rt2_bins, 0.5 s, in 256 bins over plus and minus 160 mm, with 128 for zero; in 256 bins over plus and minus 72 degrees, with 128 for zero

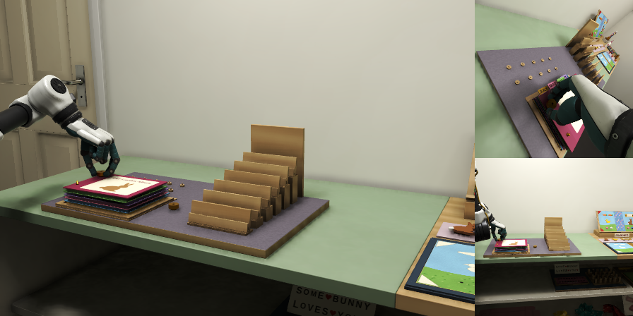R 370 -378 78, 1 1 -100, 23 -97 -1, 16, tips 13 32 124, 24 63 125, 7 63 125, -10 43 56, -22 42 51. Base. Camera -793 -989 400, 95 21 -23, 21 -98 -1

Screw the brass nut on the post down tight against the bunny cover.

0 129 125 128 128 129 76 252 128 128 128 128 128 128 128 128 128 128 128 128 128 128 128 128 128 128
